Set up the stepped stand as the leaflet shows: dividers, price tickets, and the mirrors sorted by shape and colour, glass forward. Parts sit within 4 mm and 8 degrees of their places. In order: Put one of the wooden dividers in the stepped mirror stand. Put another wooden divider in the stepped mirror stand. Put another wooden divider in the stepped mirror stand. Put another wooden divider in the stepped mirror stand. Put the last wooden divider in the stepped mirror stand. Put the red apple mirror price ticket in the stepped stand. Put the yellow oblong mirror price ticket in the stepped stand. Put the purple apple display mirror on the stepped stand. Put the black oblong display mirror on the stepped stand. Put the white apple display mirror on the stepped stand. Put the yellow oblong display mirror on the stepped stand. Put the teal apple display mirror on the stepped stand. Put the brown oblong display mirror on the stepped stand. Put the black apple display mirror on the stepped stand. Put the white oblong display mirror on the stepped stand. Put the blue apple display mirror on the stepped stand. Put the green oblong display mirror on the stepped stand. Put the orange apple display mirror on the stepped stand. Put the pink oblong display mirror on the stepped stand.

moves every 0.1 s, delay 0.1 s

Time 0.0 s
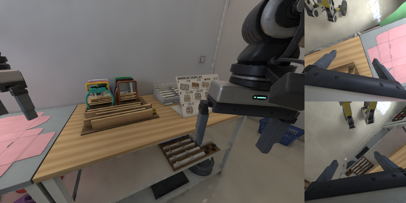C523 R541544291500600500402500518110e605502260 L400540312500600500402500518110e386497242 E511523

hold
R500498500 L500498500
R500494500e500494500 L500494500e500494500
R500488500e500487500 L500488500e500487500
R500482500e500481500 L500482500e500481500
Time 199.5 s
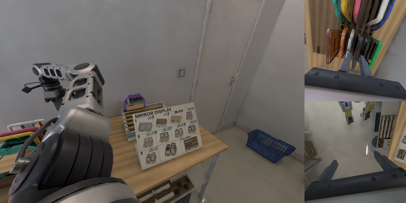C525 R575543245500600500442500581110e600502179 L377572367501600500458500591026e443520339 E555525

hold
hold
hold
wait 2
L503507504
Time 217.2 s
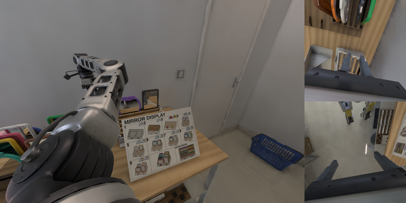C525 R575543245500600500442500581110e600502179 L407563388499600503463497593026e465517344 E555525

L464514461499499499496
L464514461
L463514461
L464514462499500500500
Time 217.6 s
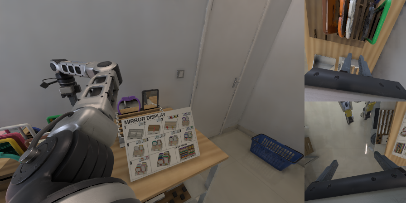C525 R575543245500600500442500581110e600502179 L392569371500600502462498592022e459518343 E555525

L465513463
L469512467499500500500
L474510472
L481508480499499501500
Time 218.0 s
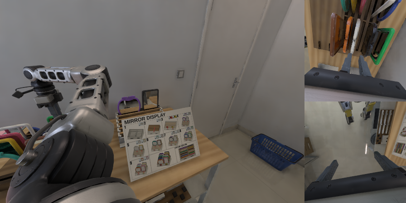C525 R575543245500600500442500581110e600502179 L378575356501600501462499592022e449521342 E555525

L487505487
L494502493499500500500
hold
hold
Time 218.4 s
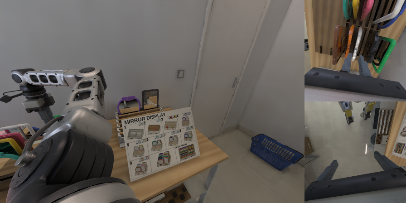C525 R575543245500600500442500581110e600502179 L373576351500600500461500592022e444523341 E555525

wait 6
L500500501
hold
hold
hold
L499509502
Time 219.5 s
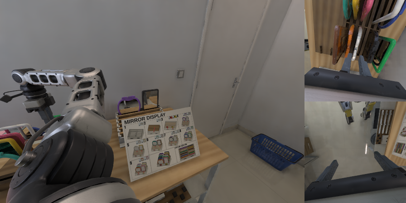C525 R575543245500600500442500581110e600502179 L373576351500600500461500592022e444523341 E555525

L499518504
L499524504500501500500
L500525502
L500526500
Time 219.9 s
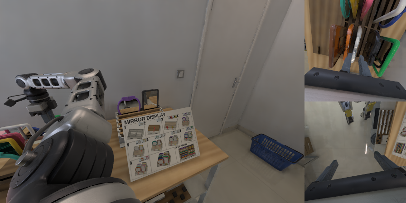C525 R575543245500600500442500581110e600502179 L373583352500600500462501592022e444524340 E555525

L500526500
L500526500
L500525500
L500520499
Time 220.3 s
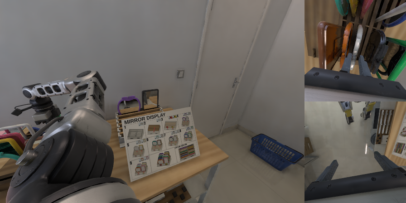C525 R575543245500600500442500581110e600502179 L373594352500600500462500593022e443526340 E555525

L500514500
L500508500
hold
hold
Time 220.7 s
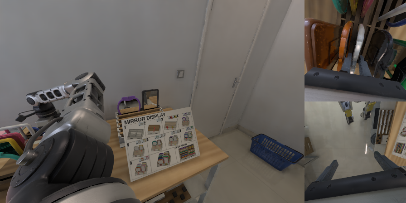C525 R575543245500600500442500581110e600502179 L373601352500600500462500593022e441528340 E555525

L500499500500500500478
hold
hold
hold
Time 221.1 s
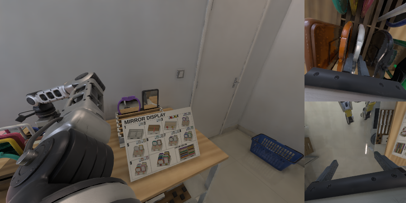C525 R575543245500600500442500581110e600502179 L373601352500600500462500593015e441528340 E555525

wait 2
L500490500
L500478500
L501466500501500500500
L501459499
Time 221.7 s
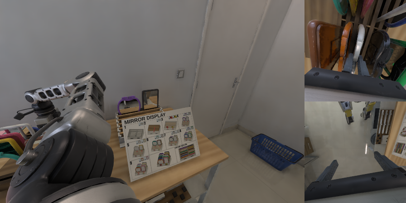C525 R575543245500600500442500581110e600502179 L373596352500600500462500593015e442527340 E555525

L501453497502500501500
L501449496503500502500
L502447495504500502500
L502448495504500501500
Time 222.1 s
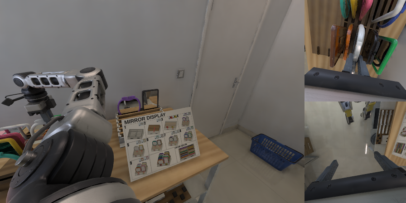C525 R575543245500600500442500581110e600502179 L373577351499600503462497592015e446522341 E555525

L502448495504500501500
L502449495504500501500e500479493
L503452495503500502500e502470490
L502457495e501468487
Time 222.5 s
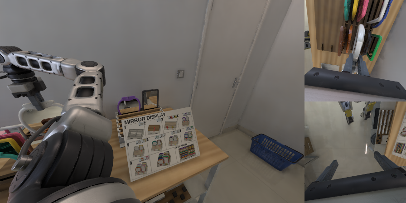C525 R575543245500600500442500581110e600502179 L374554349497600509462490592015e446516339 E555525

L501468495498500499500e497476487
L501480496495500498500e493487491
L500490497493500497500
L501495498493500498500
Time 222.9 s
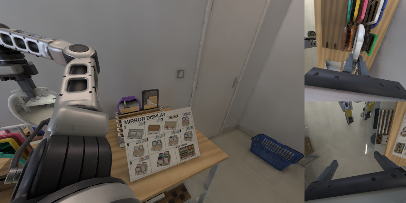C525 R575543245500600500442500581110e600502179 L375540347498600507462493592015e445506334 E555525

L501499499495500498500
hold
L500500500500500500500
hold
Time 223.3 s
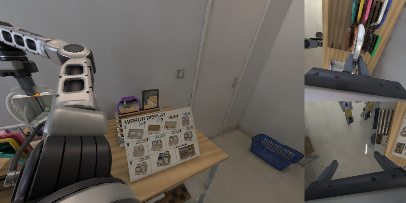C525 R575543245500600500442500581110e600502179 L375539346501600499462501592015e442506333 E555525

hold
B501500500
B509500498
B523500495
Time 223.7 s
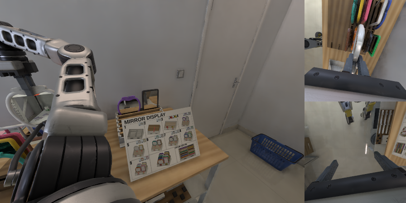C525 R575543245500600500442500581110e600502179 L375539346500600500462500592015e443506333 E555525

B539500492
B550499489
B555499488
B553500489
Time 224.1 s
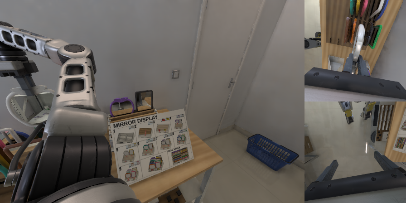C525 R575543245500600500442500581110e600501179 L375539347500600500462500592015e443506333 E555525

B545500491
B532500493
L498500498 B516500496
hold
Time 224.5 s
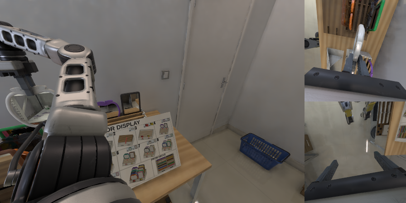C525 R575543245500600500442500581110e600501178 L375539346500600499462500592015e442506333 E555525

hold
hold
hold
hold
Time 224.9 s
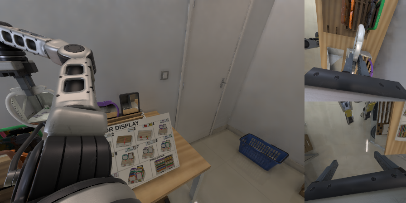C525 R575543245500600500442500581110e600502179 L375539346500600500462500592015e443506333 E555525

hold
hold
hold
L507504508
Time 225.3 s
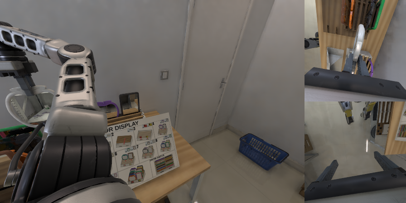C525 R575543245500600500442500581110e600502179 L375539346500600500462500592015e443506333 E555525

L514510516e515500506
L522515526500499500500e522500508
L528519533e525505511
L531521537500499500500e526508512
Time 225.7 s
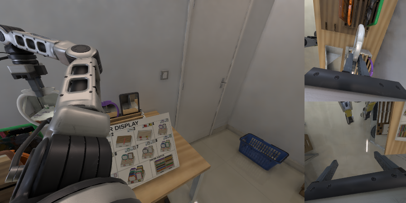C525 R575543245500600500442500581110e600501179 L380543353500600500461500592015e448506336 E555525

L531522538
L532522538500499500500
L532523537
L532522538501499500500
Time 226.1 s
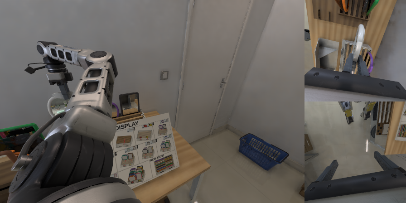C525 R575543245500600500442500581110e600502179 L393553369500600499460500592015e459511341 E555525

L531522538
L531522538500499499500
L530521537500499499500
L527519532
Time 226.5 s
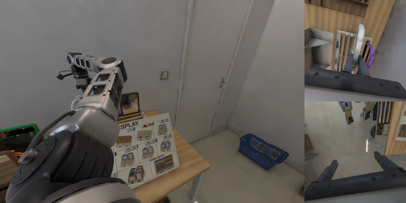C525 R575543245500600500442500581110e600502179 L407563386500600500459500591015e465516343 E555525

L522515526501499500500
L516511519
L511507513
L505503506
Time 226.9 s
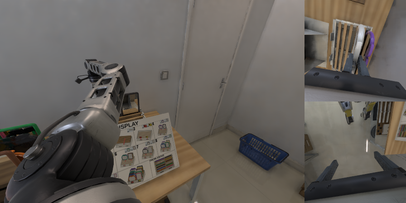C525 R575543245500600500442500581110e600502179 L416570397500600500458500591015e465521345 E555525

L502500502
hold
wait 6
L499500499
hold
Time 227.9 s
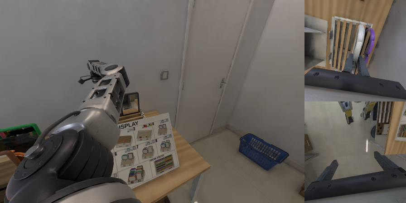C525 R575543245500600500442500581110e600502179 L418571399500600500458500591015e465521345 E555525

hold
hold
L499504501
L498508502
L497510503
